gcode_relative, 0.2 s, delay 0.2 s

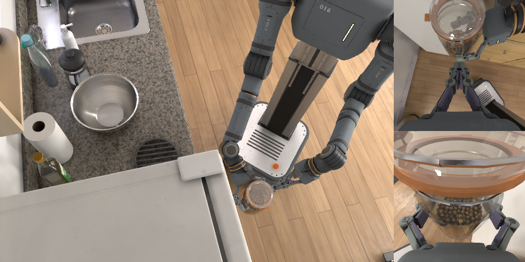R 628 77 934, 40 79 -47, 89 -45 -1, 102. L 543 125 1002, 44 -40 -80, -56 -82 9, 0. Camera 1063 14 2269, -39 -19 -90, -52 85 4

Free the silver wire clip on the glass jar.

T1 G91 G1 X0.0 Y0.0 Z0.0 A0.0 B0.0 C0.0 S92.6
T2 G91 G1 X7.6 Y-5.0 Z-0.5
